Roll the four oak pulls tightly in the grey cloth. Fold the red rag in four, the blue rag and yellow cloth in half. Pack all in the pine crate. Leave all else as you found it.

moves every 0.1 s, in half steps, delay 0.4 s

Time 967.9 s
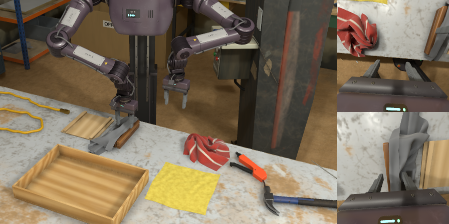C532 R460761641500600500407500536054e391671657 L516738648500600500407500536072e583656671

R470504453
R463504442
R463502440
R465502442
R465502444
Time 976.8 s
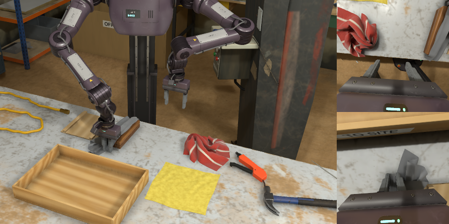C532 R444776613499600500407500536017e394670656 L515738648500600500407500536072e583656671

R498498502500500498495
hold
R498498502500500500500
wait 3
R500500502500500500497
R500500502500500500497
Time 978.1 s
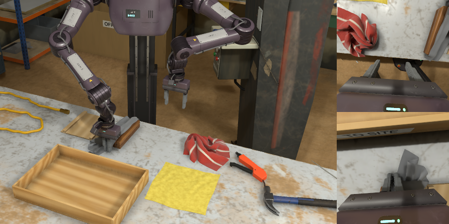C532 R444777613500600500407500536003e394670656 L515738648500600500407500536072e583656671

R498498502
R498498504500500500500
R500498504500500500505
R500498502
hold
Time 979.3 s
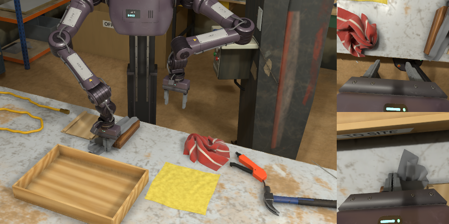C532 R443776613500600499407500536003e394670656 L515738648500600500407500536072e583656671

R488468516
R482472518
R480472520
R480472520
R480472520
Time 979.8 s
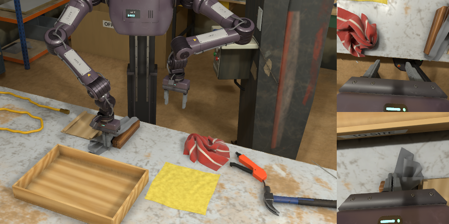C532 R443769615500600499407500536003e388667656 L515738648500600500407500536072e583656671

R480474520
R474482521
R468488522
R466492522
R468492522e473486513
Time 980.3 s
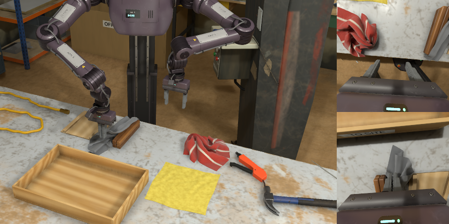C532 R437761620500600499407500536003e379664659 L515738648500600500407500536072e583656671

R468492522
R470492520
R482494514502500500500
hold
hold
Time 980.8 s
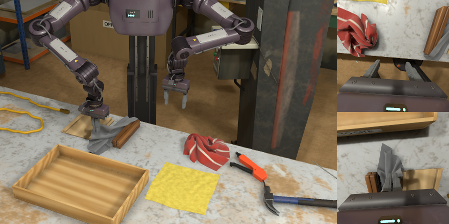C532 R429758626500600499407500536003e371660664 L515738648500600500407500536072e583656671

hold
hold
hold
L464512498500500500482e468496465
L429526492e434486433
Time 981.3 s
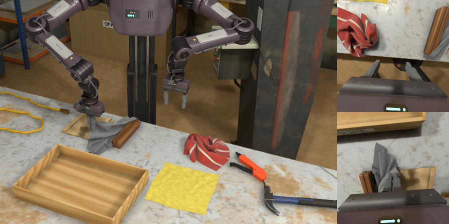C532 R426758628500600500407500536003e369660666 L515738648500600500407500536072e583656671

L414530490e419482427
L414530490e414480433
R498500502 L418530491e409476440
L420530491e412494456
L420530491
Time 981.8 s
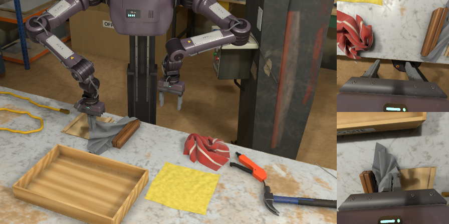C532 R426757628500600500407500536003e369660666 L508741647500600500407499536072e577655664

L419530493
L418528491
L423530493
L437532497
L452534502
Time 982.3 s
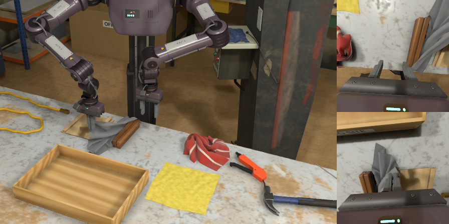C532 R425758628500600500407500536003e369660666 L483750644500600500407500536054e548654649

L460534503498500500500
L464530504
L478518503
hold
hold
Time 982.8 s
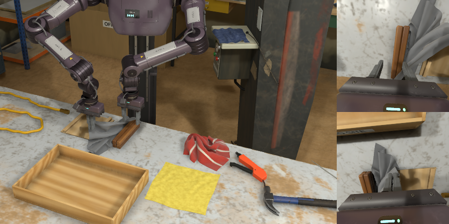C532 R425758628500600500407500536003e369660666 L464760642500600500407500536054e530661649

hold
hold
hold
L504498504
L506498503
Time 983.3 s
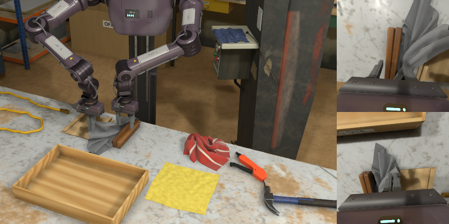C532 R425758628500600500407500536003e369660666 L460763642500600500407500536054e527662650

hold
hold
L502500502500500500495
L502502502500502500500
L502506504
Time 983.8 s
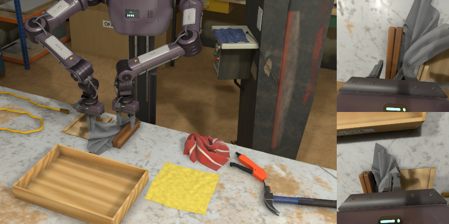C532 R425758628500600500407500536003e369660666 L461763642500600500407500536054e528662650

L504508502500502500500
L504508502500502500500
hold
hold
hold
L500500502
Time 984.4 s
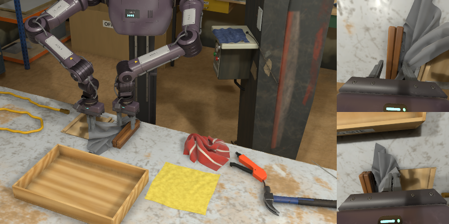C532 R425758628500600500407500536003e369660666 L461764642500600500407500538049e527663650

L500508502
L502518502
L502522502
L502522502
L502520502
L502520504
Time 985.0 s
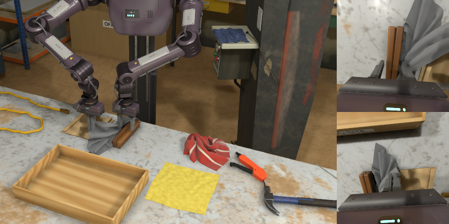C532 R425758628500600500407500536003e369660666 L461767642500600500407500538049e527664650

L502522504
L502520502
L502512502
hold
hold
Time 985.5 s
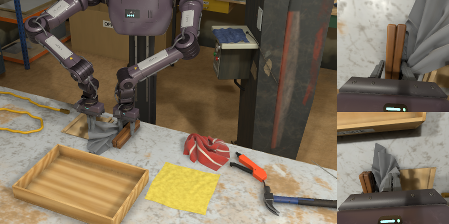C532 R425758628500600500407500536003e369660666 L461774642500600500407500538049e525667652

L502498502500500500495
hold
hold
hold
L502498502498500500495
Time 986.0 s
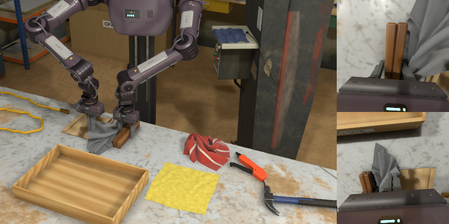C532 R425758628500600500407500536003e369660666 L461775642500600500407500538049e524668653

hold
L502498502500500500495
hold
hold
hold
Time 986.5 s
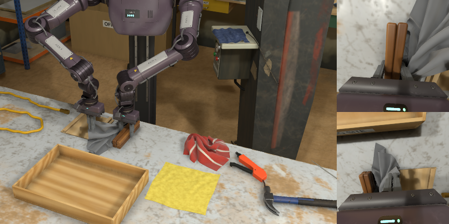C532 R425758628500600500407500536003e369660666 L461775642500600500407501538040e524668653

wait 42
L502498502
L510498499
L518498496
L522498495
L522498495
L520498496
L520496496
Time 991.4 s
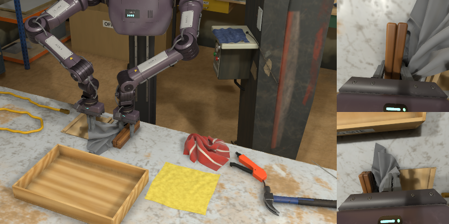C532 R425758628500600500407500536003e369660666 L463775642500600500408501538040e526667652

L522496495
L520496496
L520496496
L520498496
L512498499
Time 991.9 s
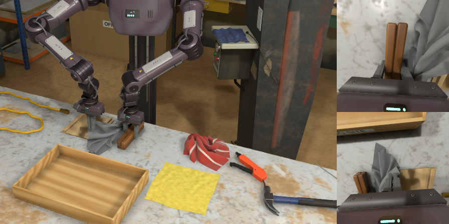C532 R425758628500600500407500536003e369660666 L467775640500600500407500538040e529667652

hold
hold
hold
hold
hold
